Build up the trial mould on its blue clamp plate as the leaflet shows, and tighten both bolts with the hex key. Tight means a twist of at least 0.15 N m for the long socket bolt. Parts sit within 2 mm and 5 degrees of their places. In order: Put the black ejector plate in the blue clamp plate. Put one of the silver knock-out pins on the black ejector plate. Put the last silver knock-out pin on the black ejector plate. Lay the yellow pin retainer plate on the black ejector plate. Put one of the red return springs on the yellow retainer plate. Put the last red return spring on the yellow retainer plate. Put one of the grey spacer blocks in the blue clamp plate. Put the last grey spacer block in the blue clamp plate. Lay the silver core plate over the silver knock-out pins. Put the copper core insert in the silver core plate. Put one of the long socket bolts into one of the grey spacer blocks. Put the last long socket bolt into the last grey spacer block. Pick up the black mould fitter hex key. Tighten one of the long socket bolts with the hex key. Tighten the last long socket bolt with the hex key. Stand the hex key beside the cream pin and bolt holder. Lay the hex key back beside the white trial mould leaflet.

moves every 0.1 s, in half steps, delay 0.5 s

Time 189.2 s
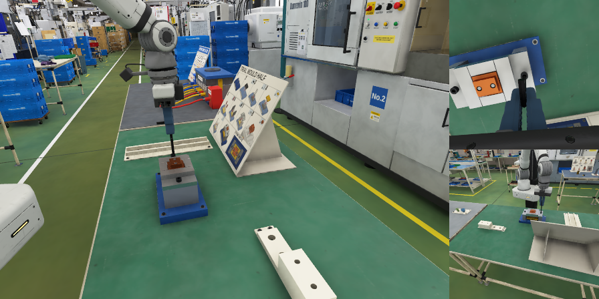C524 R462562422500600501487499599006e408450368

R497504495
R501504494
R505502497
R504500500
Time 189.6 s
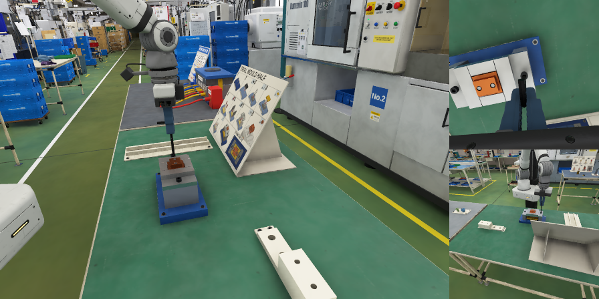C524 R462562422500600500487500599006e408450368

R503502501
R500504500
hold
hold
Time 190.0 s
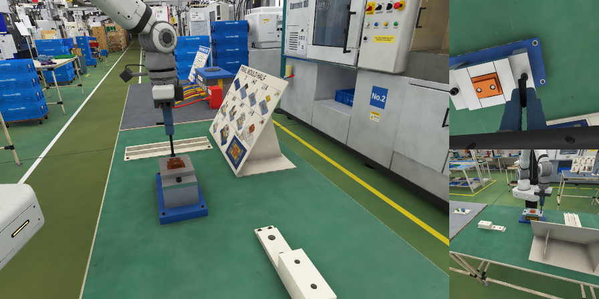C524 R461563422499600501487499599006e408450368

hold
R500498500500550500500
R500498500500598500500
R501498497500626500500
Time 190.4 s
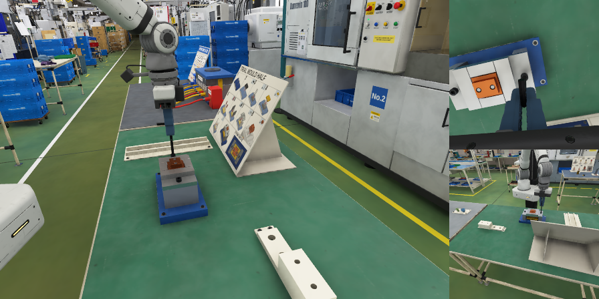C524 R461563422499600500487500599006e408450368

R501500497500626500500
R501500497500628500500
R499500498500628500500
R499500498500628500500
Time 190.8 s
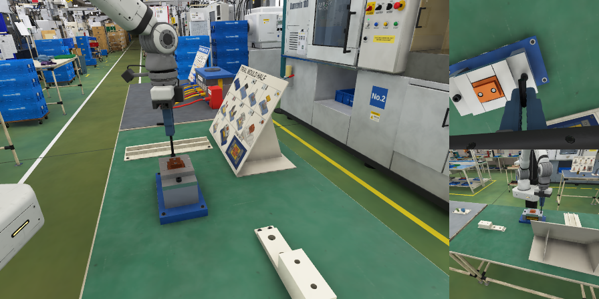C524 R461563422499600500519500598006e408450368

R500500500500628500500
R500500500500628500500
R500498500500628500500
R500498500500628500500
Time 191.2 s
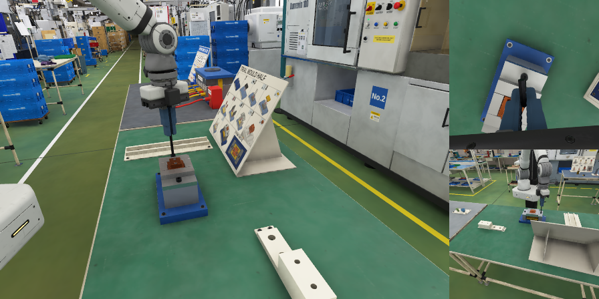C524 R461563422499600501588500548006e408450368

R500498500500628500500
R500500500500628500500
R500500500500628500500
R502500499502628499500
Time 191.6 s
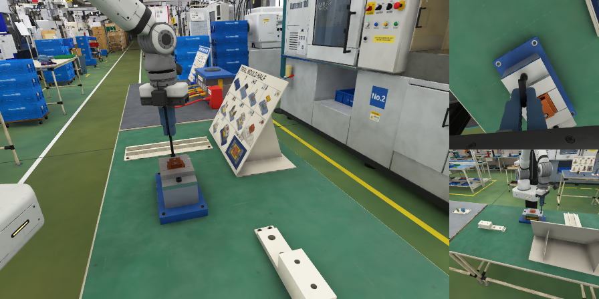C524 R461563422500600501593500462006e407450368

R502500499502628499500
R502500499502628499500
R502500499500628500500
R502500499500628500500
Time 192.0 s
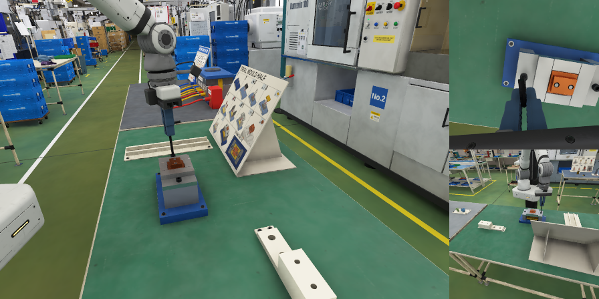C524 R461564422500600500519500402006e407450368

R502500499500628500500
R502500499500628500500
R500500500500628500500
R500500500499628498500
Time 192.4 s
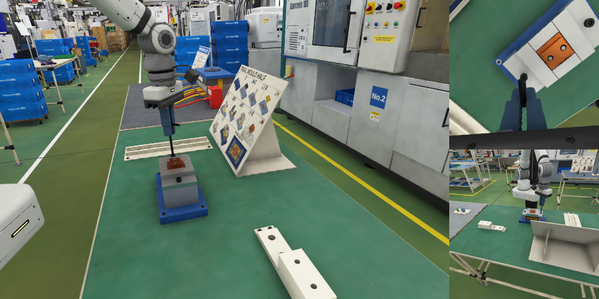C524 R461564422500600500445500417006e408450368

R502500499499620498500
R502500499500578500500
R502500499500532500500
hold
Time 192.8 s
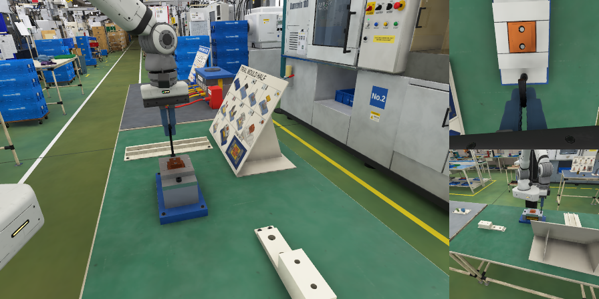C524 R461564422499600500400499490006e408450369

hold
R500494500500492500500
R499488498500478500500
R499488498499438498500
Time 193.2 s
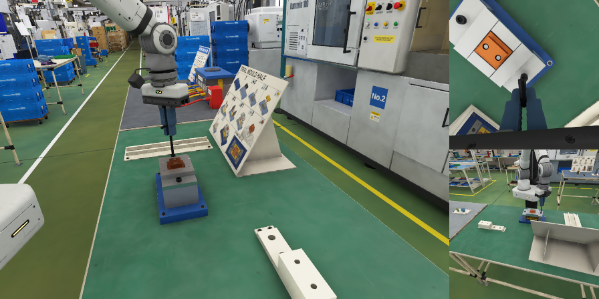C524 R461564422499600500411499545006e408450369

R499494498499400498500
R500500500500380500500
R500500500498376501500
R500498500500374500500
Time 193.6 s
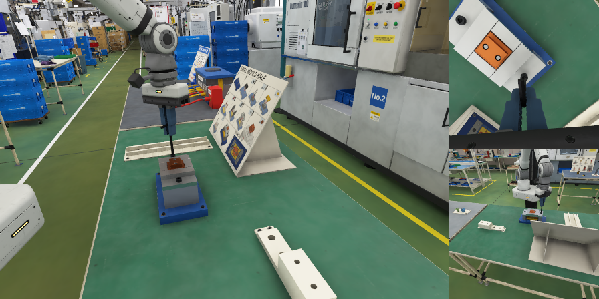C524 R461563422499600500408499540006e408450368

R498498501500374500500
R499500498500374500500
R499500498497374499500
R500500500499374498500
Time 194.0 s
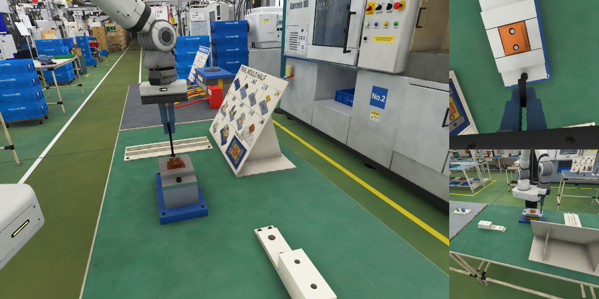C524 R461562422500600500406500466006e407449368

R500498500500374500500
R501498497498374501500
R501500497497374499500
R500500500499374498500
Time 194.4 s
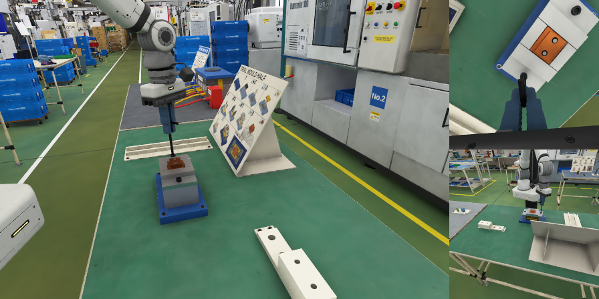C524 R461562422500600500466500406006e407449368

R500500500500374500500
R500498500498374501500
R500500500498374501500
R501500502499374498500
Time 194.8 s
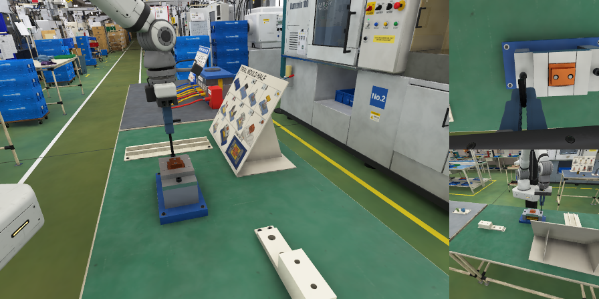C524 R461562421500600500550500413006e407449368

R502500499500374500500
R500498500500374500500
R500500500500374500500
R501500502499374498500
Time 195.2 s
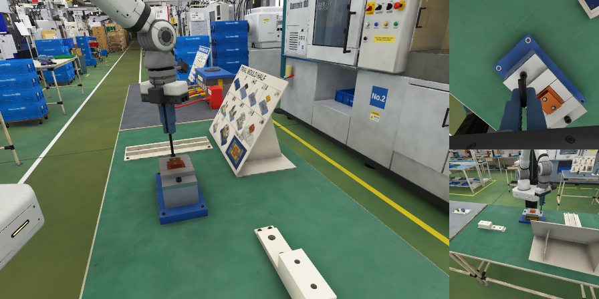C524 R461562422500600500599500483006e407449368

R500500500499374498500
R501498502500374500500
R500498500500382500500
R500500500500424500500
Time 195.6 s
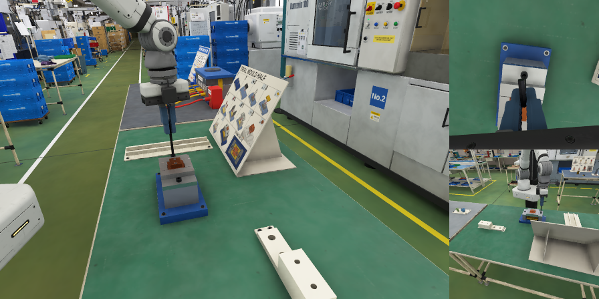C524 R461562422499600500576500564006e407449368

R498504501500468500500
R498506501
R500508500
hold
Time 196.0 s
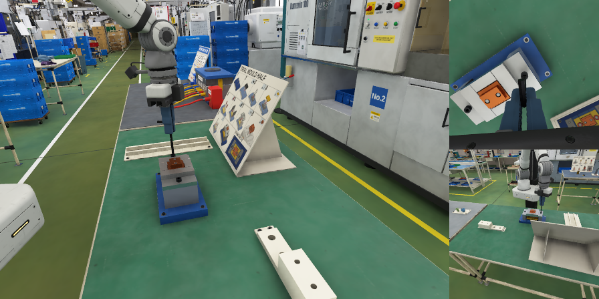C524 R462562422500600500501500600006e407450368

R502504499
hold
hold
R502500499499548498500
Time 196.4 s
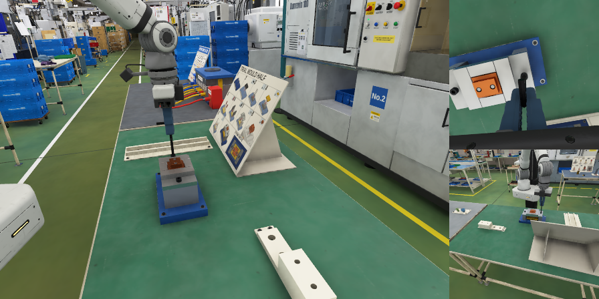C524 R461563422499600500487500599006e408450368

R502500499499598498500
R501500497500626500500
R501500497500628500500
R501500497500628500500
R499500498499628498500
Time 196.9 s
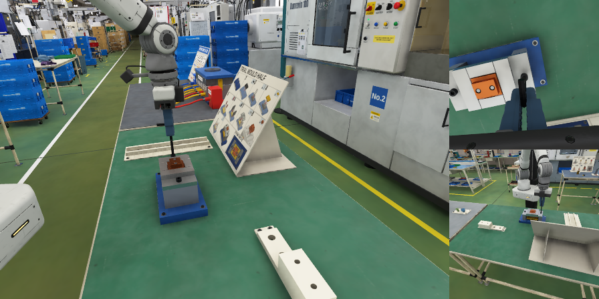C524 R461564422499600500497500600006e408450368

R499500498499628498500
R500500500500628500500
R500500500501628502500
R500500500501628502500
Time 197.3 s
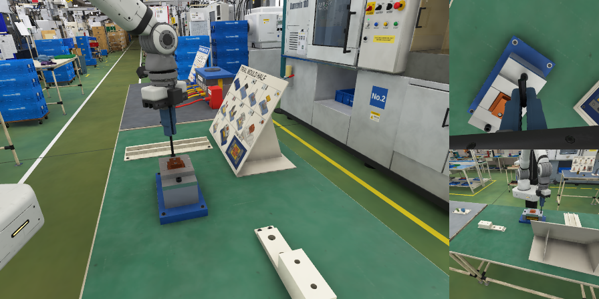C524 R461564422499600501575500566006e408450368

R500500500500628500500
R500500500500628500500
R500500500500628500500
R500500500502628499500
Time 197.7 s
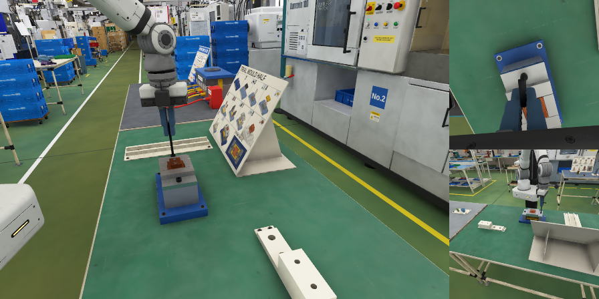C524 R461564422500600501599500484006e408450368

R500500500502628499500
R502500499500628500500
R502500499500628500500
R502500499500628500500
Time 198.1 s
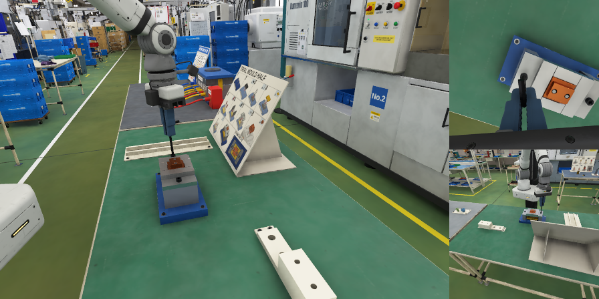C524 R461564422500600500550500413006e408450368

R502500499500628500500
R502500499500628500500
R502500499499628498500
R500500500499628498500
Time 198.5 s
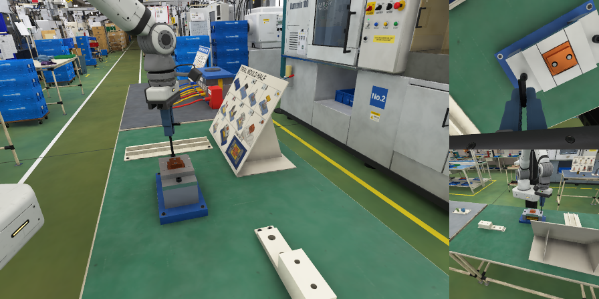C524 R461564422500600500464500407006e408450369

R500500500500628500500
R502500499500620500500
R502500499500578500500
hold
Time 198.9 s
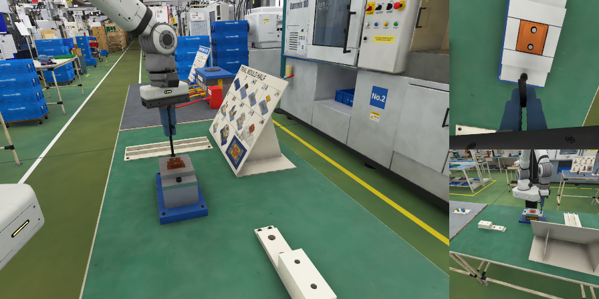C524 R461564422500600500405500469006e408450369

R500500500499506498500
hold
hold
hold
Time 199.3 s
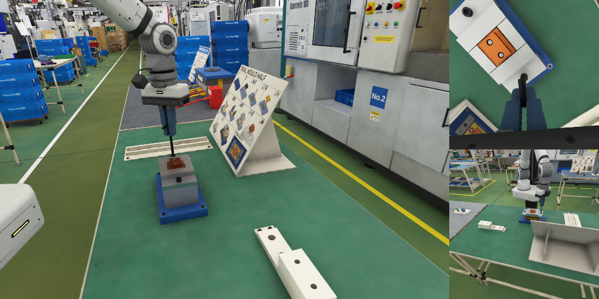C524 R461564422499600500410500543006e408450369

R502494499500492500500
R501490497500476500500
R499488498500438500500
R499494498499402498500
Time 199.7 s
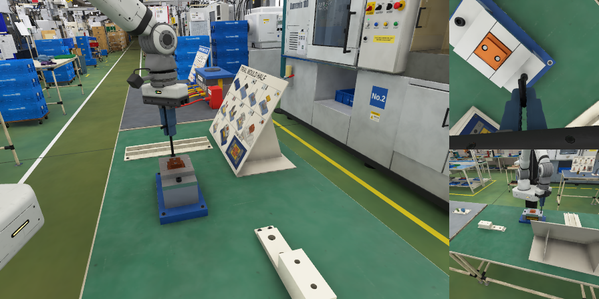C524 R461564422500600499411500546006e408450369

R498498501500380500500
R500500500500374500500
R500500500500374500500
R500500500500374500500
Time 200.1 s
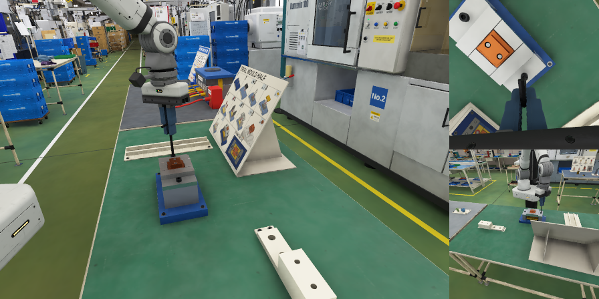C524 R461562422500600500404500528006e407450368

R500500500498376501500
R499498498497374499500
R499498498499374498500
R499498498500374500500
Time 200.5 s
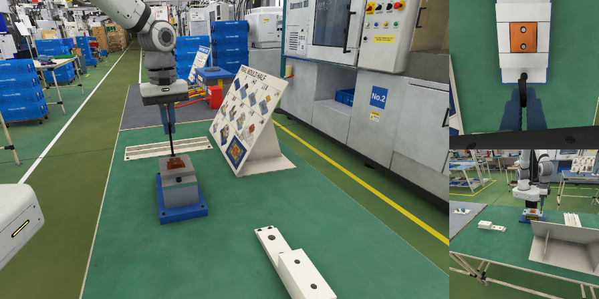C524 R461562422500600500416500446006e407449368

R502500499498374501500
R502500499498374501500
R500500500500374500500
R499498498500374500500
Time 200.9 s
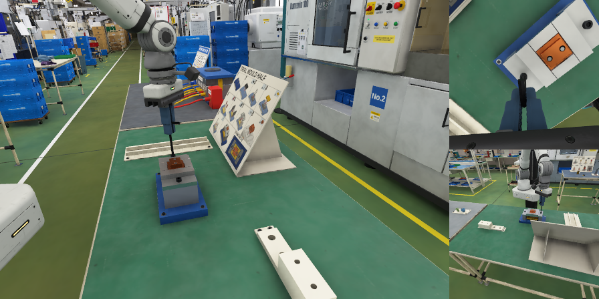C524 R461562422501600500487500401006e407449368

R500500500499374498500
R501500502499374498500
R500500500500374500500
R502498499500374500500
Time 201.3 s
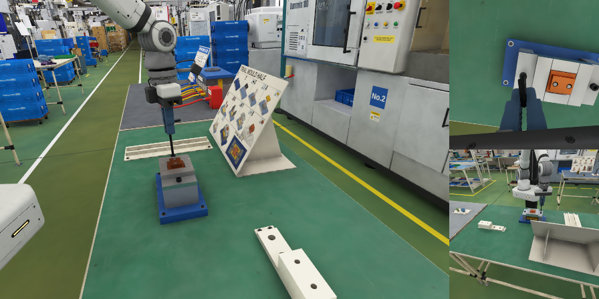C524 R461562422500600500567500426006e407449368

R500500500500374500500
R501500502499374498500
R500500500499374498500
R500498500499374498500
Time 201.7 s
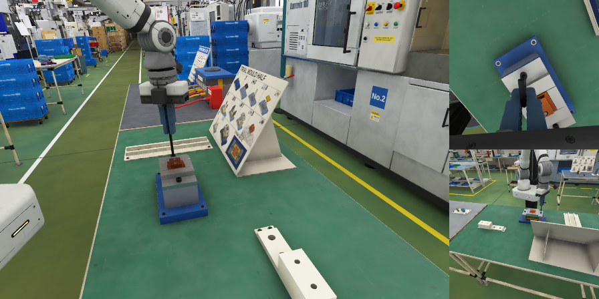C524 R461562422500600500600500504006e407449368

R498498501500376500500
R499500503500382500500
R500502500500422500500
hold
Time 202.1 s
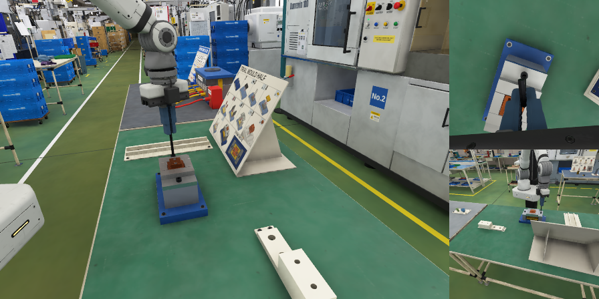C524 R462562422500600500561500579006e407450368

R500506500
R500508500500500500500
R500508500
hold
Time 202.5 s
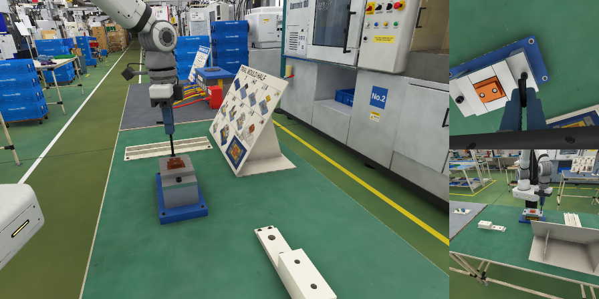C524 R461563422500600500490500599006e408450368

hold
R503506501
R503504501
hold
R499504503
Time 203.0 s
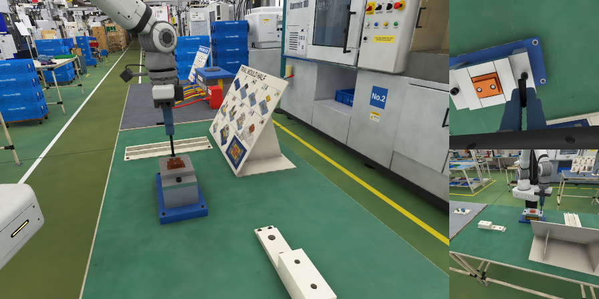C524 R461563422500600500488500599006e408450368

R497504502
R494504499
R497504495
R501504494
R505502497
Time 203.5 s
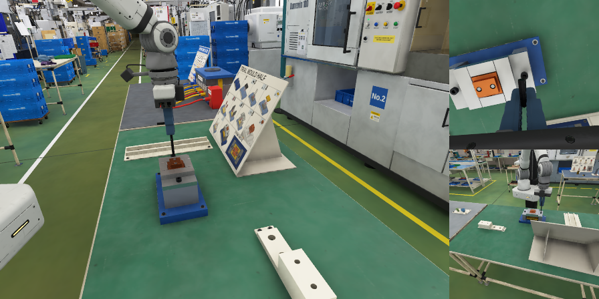C524 R462563422499600500488500599006e408450368

R504502500
R503502501
R500504500
hold
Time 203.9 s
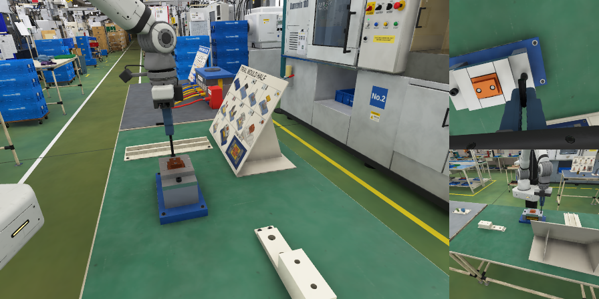C524 R461563422500600501488499599006e408450368

R500502500
hold
hold
R500500500500548500500
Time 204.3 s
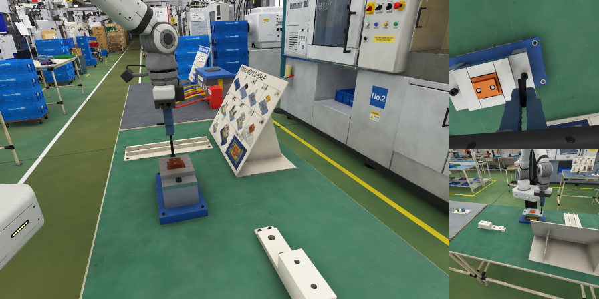C524 R462564422499600500488499599006e408450368

R499500498500598500500
R501500497500626500500
R501500497500626500500
R501500497500628500500
R499500498500628500500
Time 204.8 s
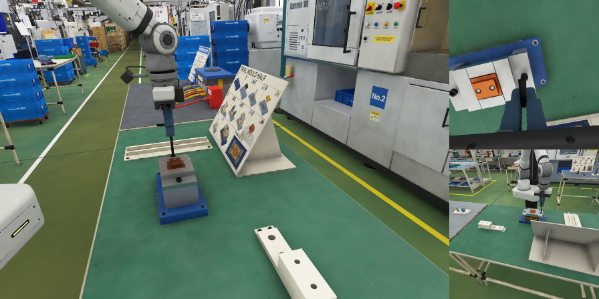C524 R461564422499600500498500600006e408450369

R500500500500628500500
R500500500500626500500
R500500500500628500500
R500500500500628500500
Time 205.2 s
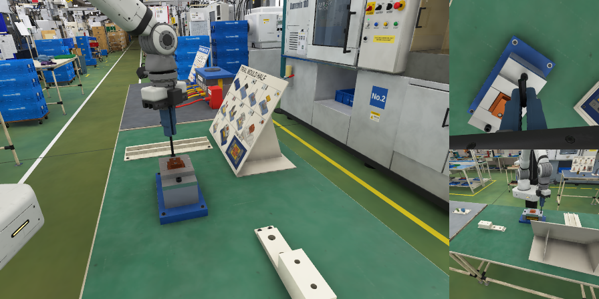C524 R461564422499600501575500566006e408450368

R500500500500628500500
R500500500500628500500
R502500499502628499500
R502500499502628499500
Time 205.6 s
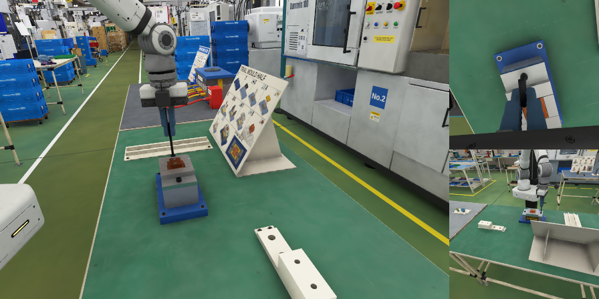C524 R461564422500600501599500484006e408450368

R502500499502628499500
R502500499500628500500
R500500500500628500500
R502500499500628500500
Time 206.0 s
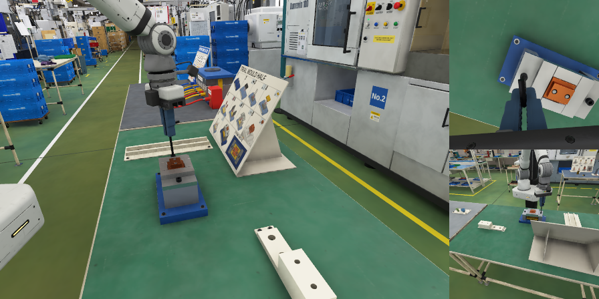C524 R461564422500600500550500413006e408450369

R502500499500628500500
R502500499500628500500
R502500499499628498500
R502500499499628498500
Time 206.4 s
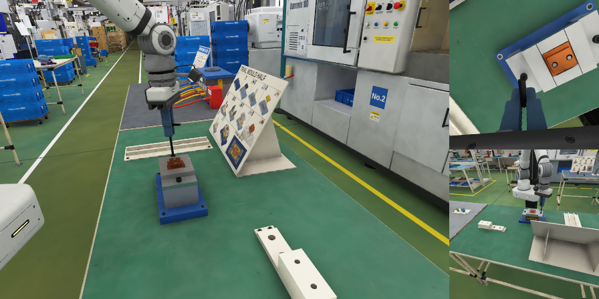C524 R461564422500600500464500407006e408450369

R502500499500628500500
R502500499500620500500
R502500499500578500500
R500500500499532498500
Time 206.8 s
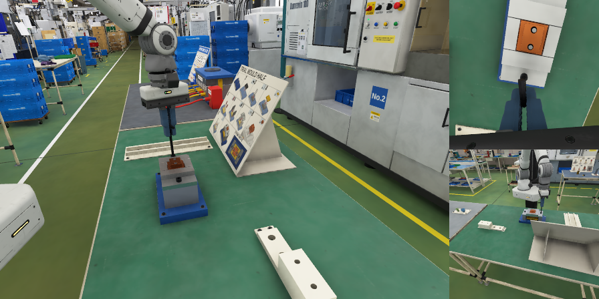C524 R461564422500600500405500468006e408450369

hold
hold
hold
R500494500500492500500
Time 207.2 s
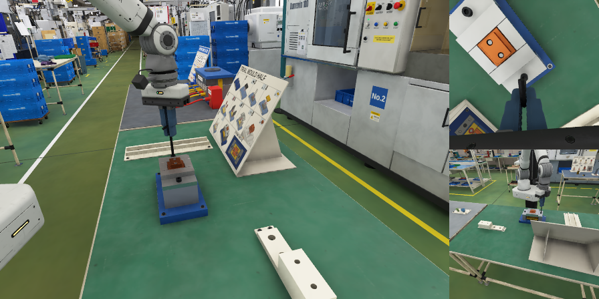C524 R461564422499600500410499543006e408450369

R500490500500476500500
R500488500500438500500
R499494498499402498500
R499498498499380498500
